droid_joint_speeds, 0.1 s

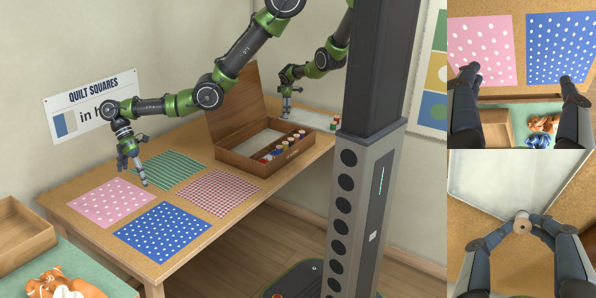R joints 17 23 47 -30 -37 -133, 599 -413 51, 0 0 -100, -71 71 0, 25, tips 0 -21 146, 12 20 147, -12 21 147. L joints 41 32 52 -27 -114 -45, 443 594 168, 0 0 -100, -100 0 0, 126, tips 0 75 145, 12 -74 147, -12 -74 147. Torso joints 839. Base. Camera -760 1213 965, 66 -58 -48, -67 -74 -4

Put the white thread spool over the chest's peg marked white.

[0.00, 0.00, 0.00, 0.00, 0.00, 0.00, 0.93, 0.000, 0.003, -0.011, 0.000, 0.010, -0.011, 0.000, 0.009, -0.003, 0.00, 0.00, 0.00, 0.00, 0.00, 0.00, 0.00, 0.000, 0.000, 0.000, 0.000, 0.000, 0.000, 0.000, 0.000, 0.000, 0.000, 0.000, 0.000, 0.00]
